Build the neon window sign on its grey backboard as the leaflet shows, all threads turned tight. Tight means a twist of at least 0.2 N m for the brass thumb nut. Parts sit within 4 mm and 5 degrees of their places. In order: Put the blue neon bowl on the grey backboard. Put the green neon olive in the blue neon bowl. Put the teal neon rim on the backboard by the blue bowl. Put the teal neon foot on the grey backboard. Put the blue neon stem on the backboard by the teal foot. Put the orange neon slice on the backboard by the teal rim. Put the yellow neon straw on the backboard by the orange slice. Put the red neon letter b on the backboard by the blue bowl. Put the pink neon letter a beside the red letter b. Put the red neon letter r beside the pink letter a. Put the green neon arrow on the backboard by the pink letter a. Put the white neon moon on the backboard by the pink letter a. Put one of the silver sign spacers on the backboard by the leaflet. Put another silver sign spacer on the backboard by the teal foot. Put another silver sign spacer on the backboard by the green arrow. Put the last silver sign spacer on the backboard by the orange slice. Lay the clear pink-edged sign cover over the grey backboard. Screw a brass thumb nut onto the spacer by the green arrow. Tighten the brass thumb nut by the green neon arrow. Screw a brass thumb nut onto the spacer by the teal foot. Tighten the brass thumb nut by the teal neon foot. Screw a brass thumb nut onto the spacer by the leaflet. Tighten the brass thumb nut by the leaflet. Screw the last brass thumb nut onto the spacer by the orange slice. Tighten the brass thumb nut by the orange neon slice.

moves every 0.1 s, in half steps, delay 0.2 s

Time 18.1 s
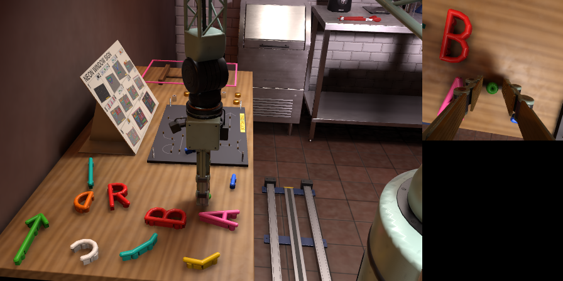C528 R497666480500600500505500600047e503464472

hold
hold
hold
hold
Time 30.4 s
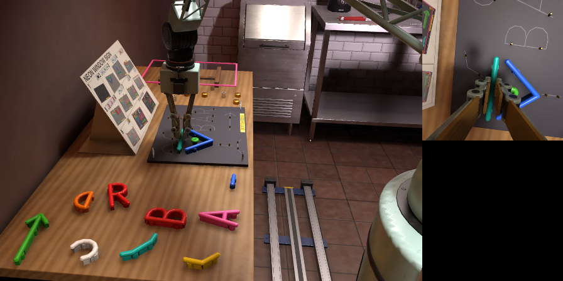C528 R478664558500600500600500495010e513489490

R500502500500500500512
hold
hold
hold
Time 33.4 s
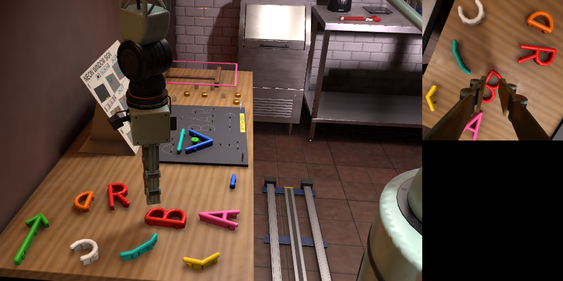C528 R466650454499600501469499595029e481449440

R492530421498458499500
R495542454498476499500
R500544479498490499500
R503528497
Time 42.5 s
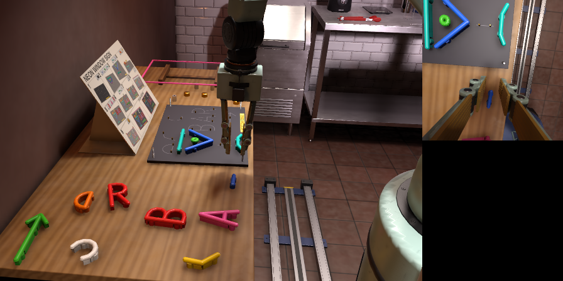C528 R521650513500600502599501488031e534453481

R497542463
R501534490
R500518500
hold
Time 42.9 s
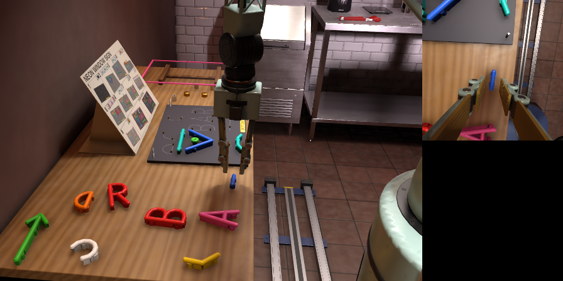C528 R519657500500600501599500486034e528455480

hold
R501516498
R500532497500502500500
R498542499
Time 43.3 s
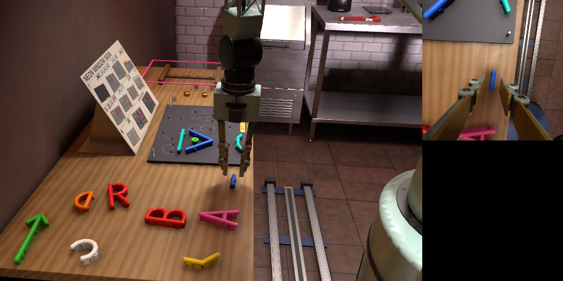C528 R519659500500600500599500485034e527458482

R500538500
R501522498
R500508500
hold
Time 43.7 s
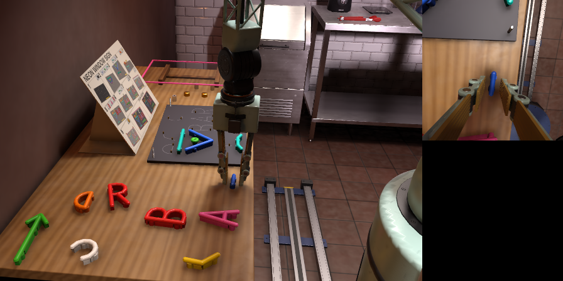C528 R519667499500600500599499485034e526465485

R500500500500500500473
hold
hold
hold
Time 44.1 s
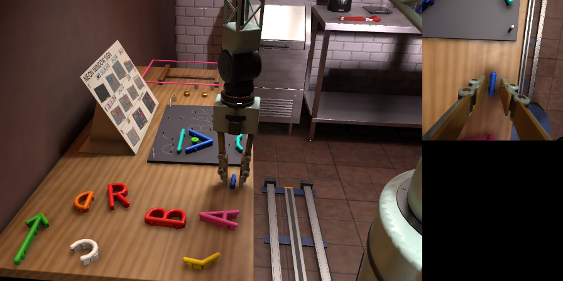C528 R519667499500600500599500485029e525465485

hold
hold
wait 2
R500484500
R499466502
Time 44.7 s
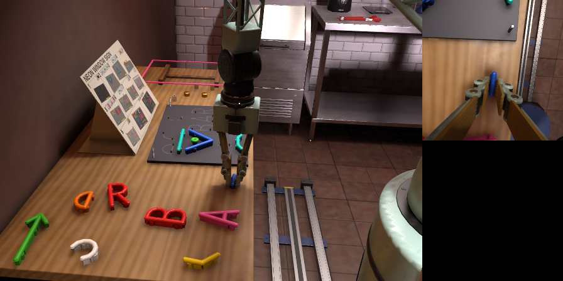C528 R519667499500600500599500485015e525465485

R499442502
R500430506500504500500
R499432523497520500500
R498448548497538500500
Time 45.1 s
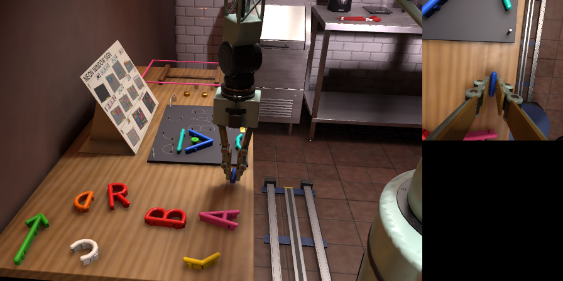C528 R519660500500600501599500485015e527459482

R494474574496556499500
R491492593498570499500
R493500600501576498500
R493502600504578501500
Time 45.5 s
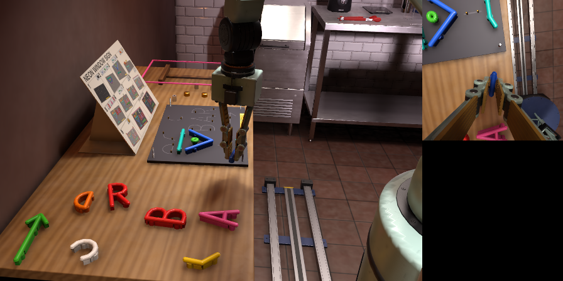C528 R519649509500600499591500460015e531451479

R491502598506578500500
R491502598506576500500
R491502598506576500500
R494504595504574501500
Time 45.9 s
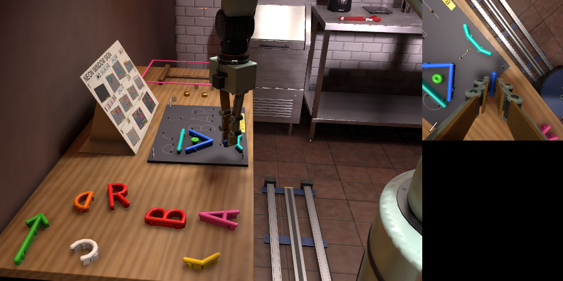C528 R517649530500600498554498416015e534458484

R493522578504560501500
R495542557504544501500
R498550530506524500500
R499542510
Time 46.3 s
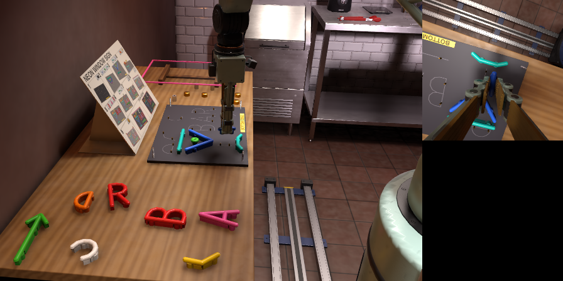C528 R515652551500600497501497400015e536471492

R500528500
R500514497
R500506497
hold
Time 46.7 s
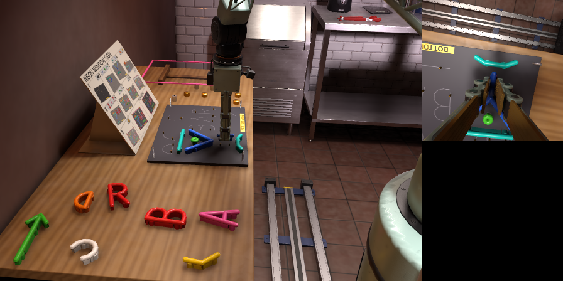C528 R515659553500600499494499400015e536475494

hold
hold
R501504498
R501508498500502500500
R500510500
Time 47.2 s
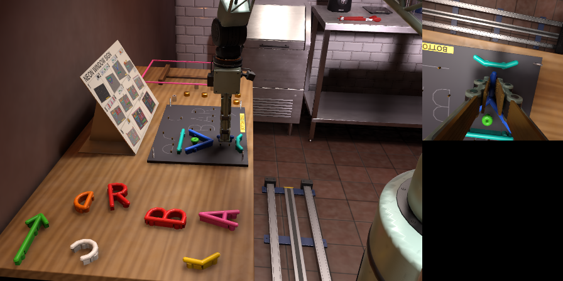C528 R515660553500600499494499400015e535475494

R500510500
R500512500
R500512500
R500510500
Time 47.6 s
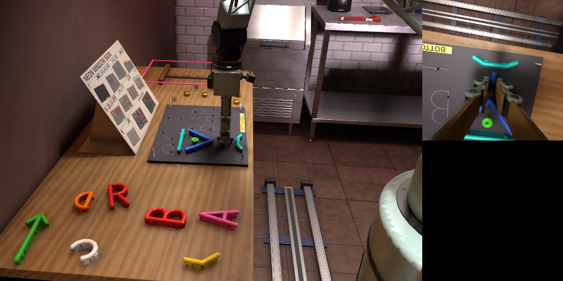C528 R515662553500600499494499400015e535477495

R501510498
hold
hold
R500502500500500500500
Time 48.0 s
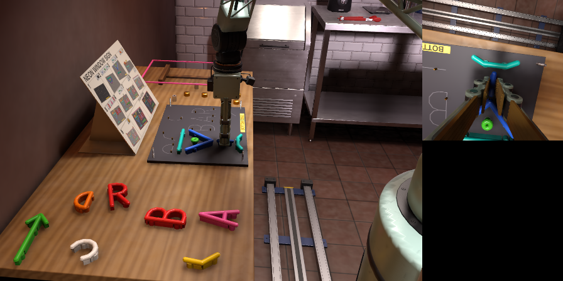C528 R515664553500600499494499400015e535479495

hold
R500502500500500500511
hold
R501500498
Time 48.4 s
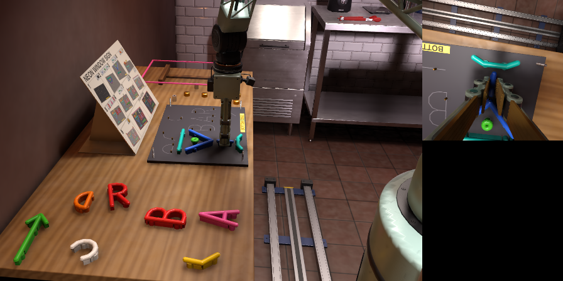C528 R515664553500600499494499400015e535479495

hold
hold
hold
hold
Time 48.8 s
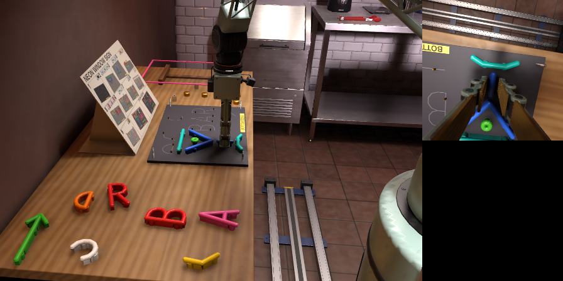C528 R515664553500600500494500400026e535478495

hold
R499498502
R499484502
R500466500
R494444495500494500500
R486434485500486500507
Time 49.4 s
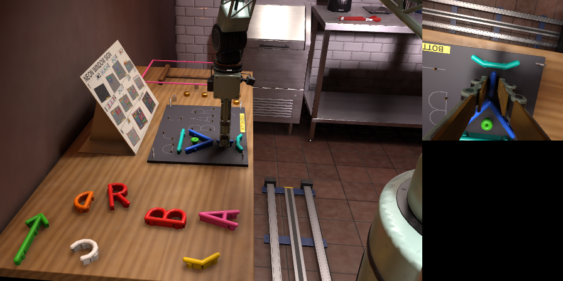C528 R515663553500600500494500400026e535478495

R461448466498462499500
R437474448498440499513
R419496435498426499500
R417500431498422499519
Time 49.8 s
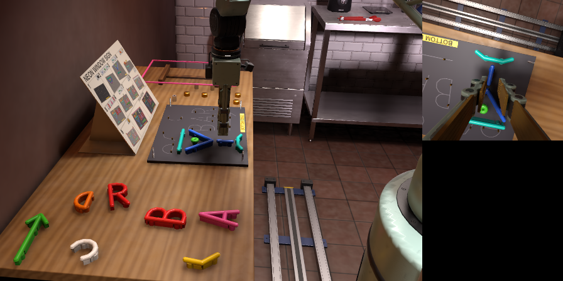C528 R511651550499600501507501400026e534467489

R417498431498422499500
R417500431497422500508
R417500431497422500500
R417500431499422502506
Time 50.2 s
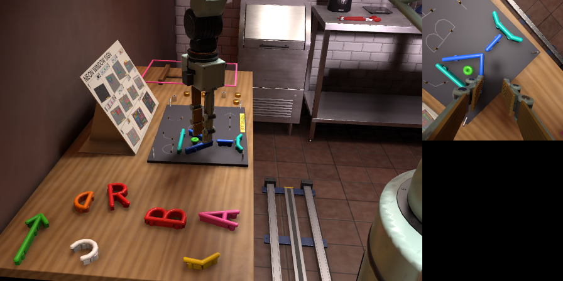C528 R494650535501600501560500420045e520463481

R416502429499420502500
R416502429497420500506
R416500432497422500500
R417500431496422502506
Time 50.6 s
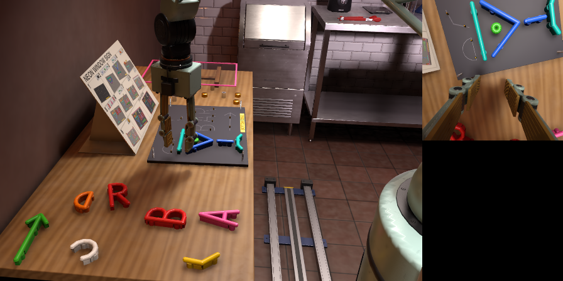C528 R476650520501600501594500467058e506462472

R419498429497422503500
R416500429497422503507
R417500431499422502500
R416500432499422502506
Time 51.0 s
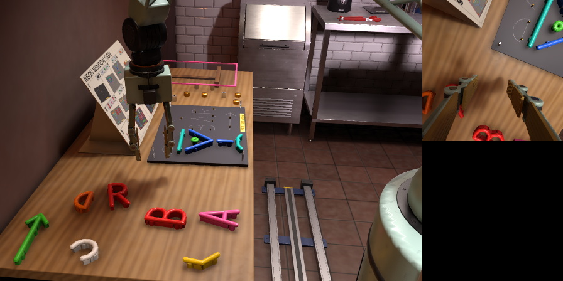C528 R458650506501600501597499525070e493461462

R417500431499422502500
R417500431497422500506
R417500431497422500500
R417502433497424503504
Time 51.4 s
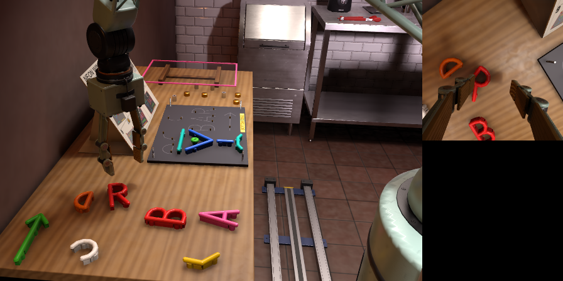C528 R438650489501600501561499580086e478462448

R428518440497432503500
R443532453497446503500
R468542472499468502500
R489542491
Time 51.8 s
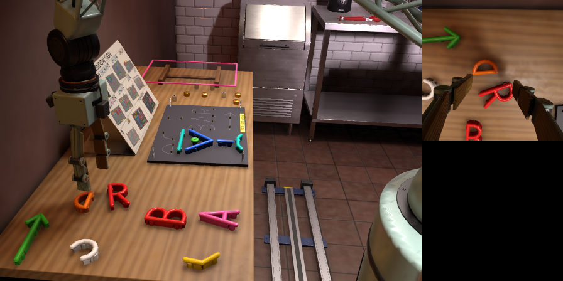C528 R423651477501600500517499599094e469465440

R500526500499500504500
R502510501
hold
hold
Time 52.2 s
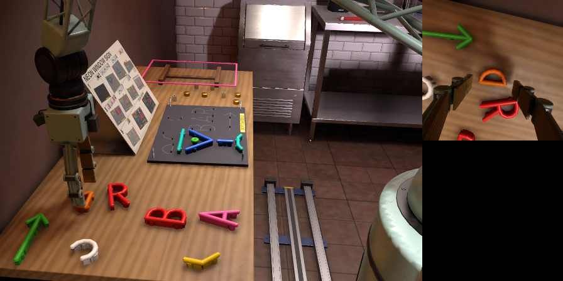C528 R419659473501600500502500600094e465471439

hold
hold
hold
R500500503
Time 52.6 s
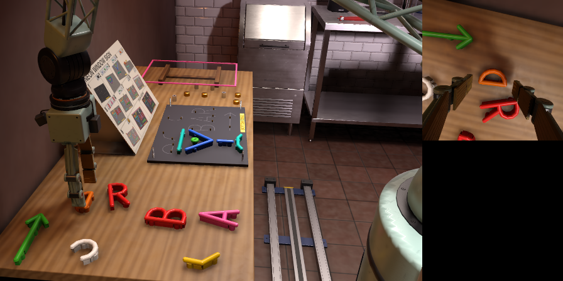C528 R419659473500600500502500600094e465471440

hold
hold
hold
R498512499500498500500
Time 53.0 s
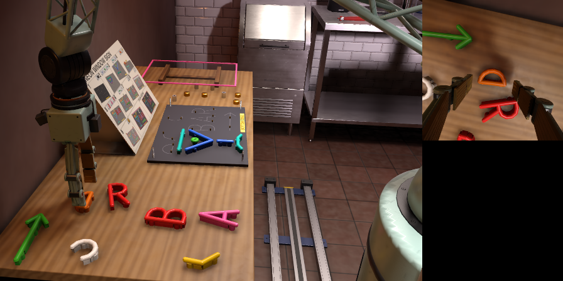C528 R419659474500600500502500600094e465471440

R496526499
R497536500
R500534500
R500520500
hold
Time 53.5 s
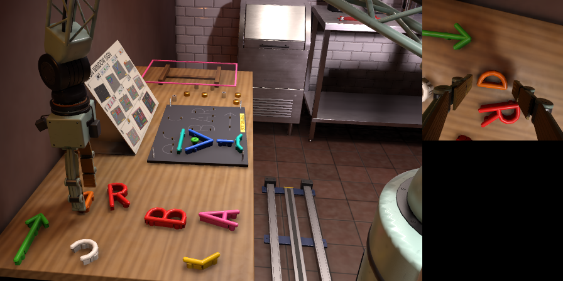C528 R418664474500600500502500600094e464475441

hold
R500498500500500500470
hold
hold
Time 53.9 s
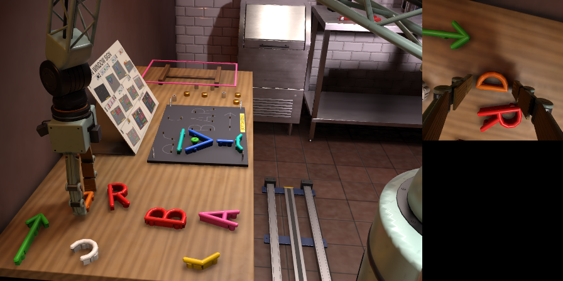C528 R419666474500600500502500600094e463477441

hold
hold
hold
hold
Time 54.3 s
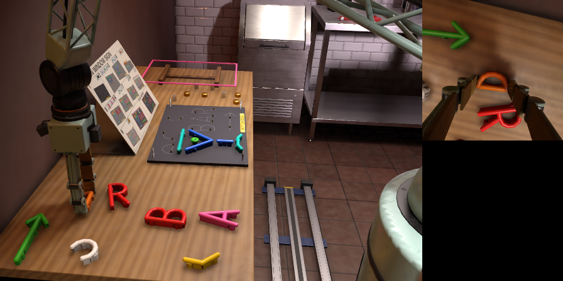C528 R418666474500600500502500600074e463477441

hold
R500484500
R500466500
R503438500
R506426505
R522430530
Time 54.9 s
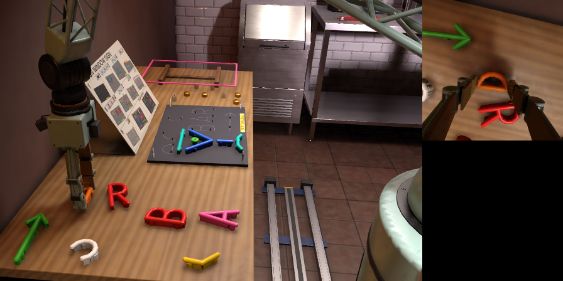C528 R419661474500600500502500600074e464474441

R539448558
R560476587
R571492604498502499500
R576502611
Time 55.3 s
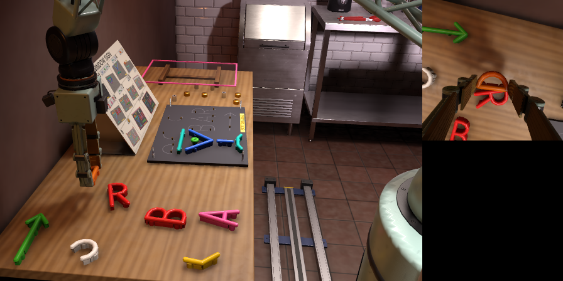C528 R424648482500600500501500600074e471463442

R576502611503502500500
R577500610
R578500611504502498500
R578500611
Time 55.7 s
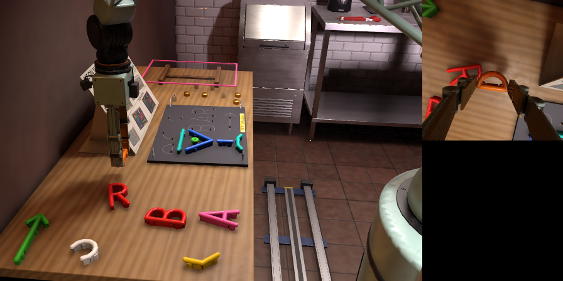C528 R440648505499600498503502600074e484465457

R576500611503504500500
R577500610
R575504608504502498500
R563520589
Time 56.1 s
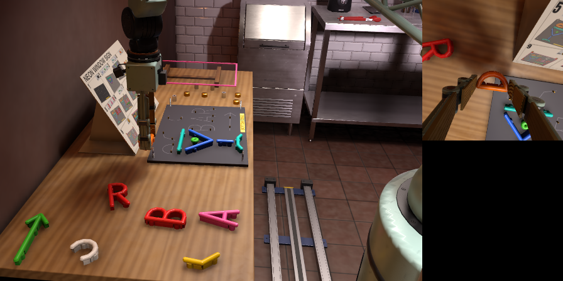C528 R459648531499600498504502600074e501470474

R547538568
R524548537
R506544511
R498530499
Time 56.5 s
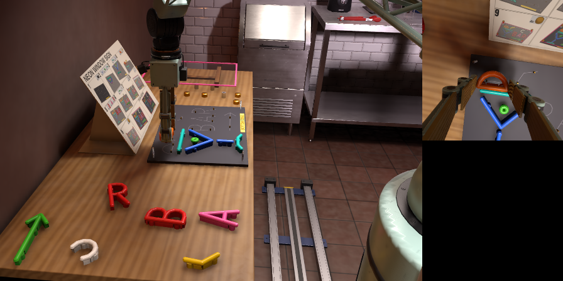C528 R469653546500600498505502600074e508477481

R497516497
R498506499
hold
hold
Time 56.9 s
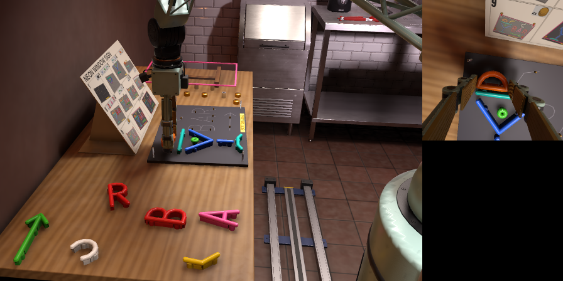C528 R470659546500600500505500600074e507481483

hold
hold
hold
R498500499
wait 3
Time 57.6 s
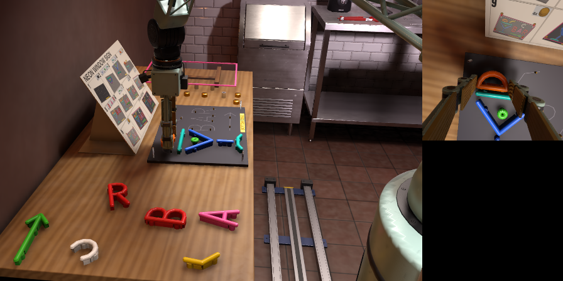C528 R469659546500600500505500600074e507482483

R500504500500502500500
R500508500
R500512500
R500510500
R500510500
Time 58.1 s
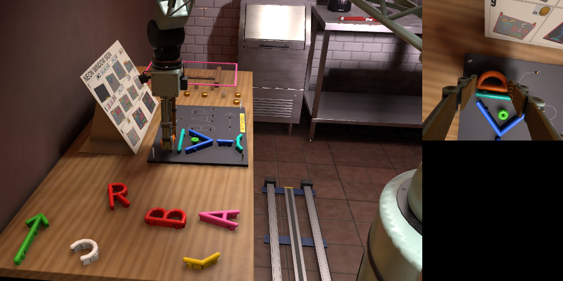C528 R469660546500600500506500600074e506483484

R500510500
R500512500
R500510500
hold
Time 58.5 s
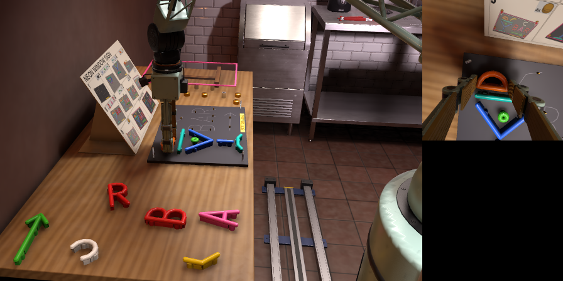C528 R469662546500600500506500600074e506484484

hold
R500502500500500500511
hold
hold
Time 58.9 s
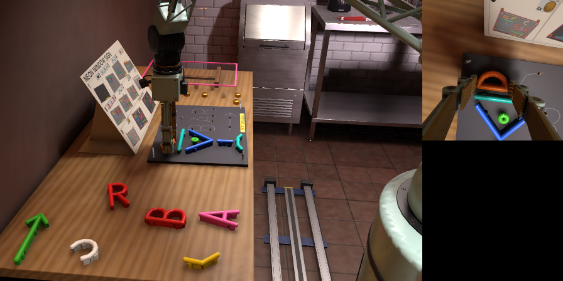C528 R469663546500600500506500600074e506485484

hold
hold
hold
R498492499
R500480500
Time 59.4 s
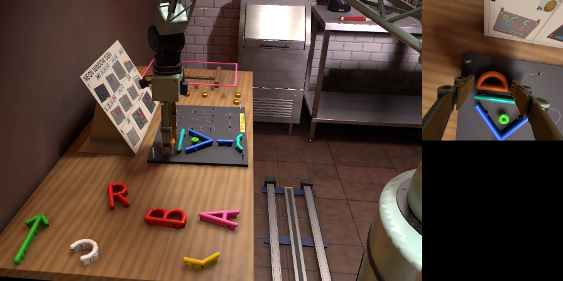C528 R469664546500600500506500600085e506485484

R501460496
R503440487
R509440463500498500495
R516460427500496500500
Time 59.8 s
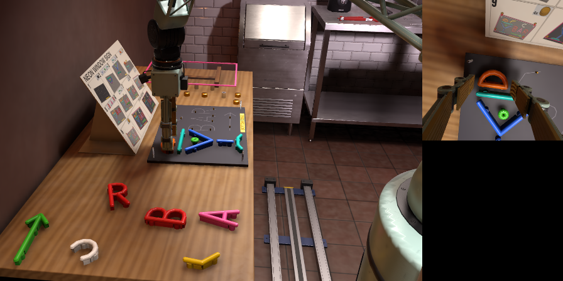C528 R469658545500600500506500600085e507482483

R523484398498494499491
R526494382498494499500
R529498379497494497495
R528500376496494499500
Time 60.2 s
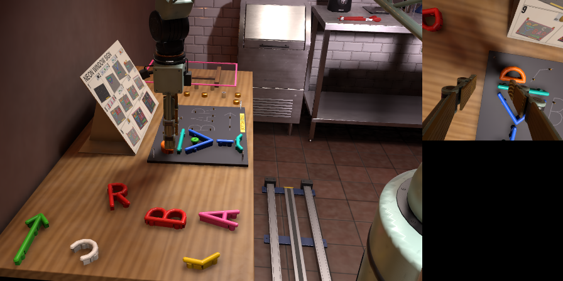C528 R474650525499600502502498600076e506464474

R528502376494492498495
R528500376494492498500
R528500376494492498495
R530500377496494499500
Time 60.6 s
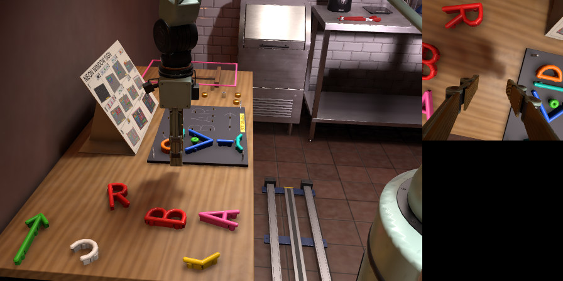C528 R479650502499600502497498600066e504456468

R530502377494494498496
R528502376495492496500
R527502378495492496495
R528502376497494497500
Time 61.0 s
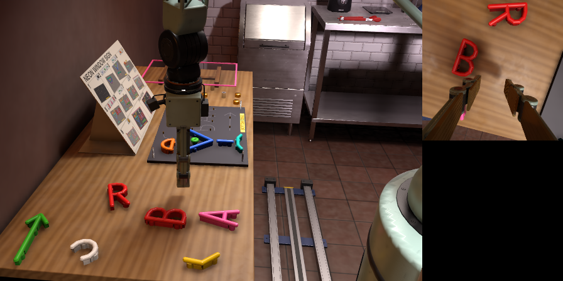C528 R485650473499600502492498600056e498449457

R531502379497494497495
R530502377497494497500
R524502375496492499495
R524502375494492498500
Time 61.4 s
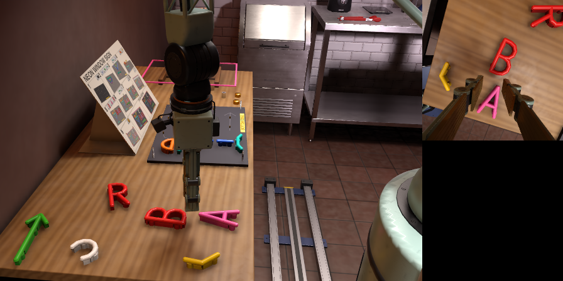C528 R491650450499600502488498599046e492447451

R525510383494494498497
R522524402496494499500
R515536431
R506542466
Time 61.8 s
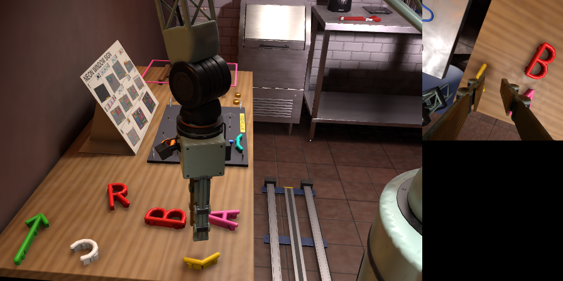C528 R497652423500600502482498598038e476453438

R501534490
hold
hold
hold
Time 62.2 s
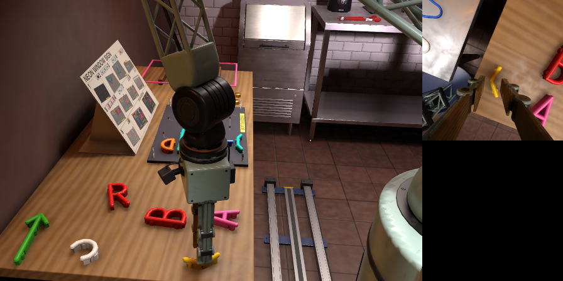C528 R497659418500600501481499598038e470461438

hold
R500514500
R499528502500498500500
R499538502
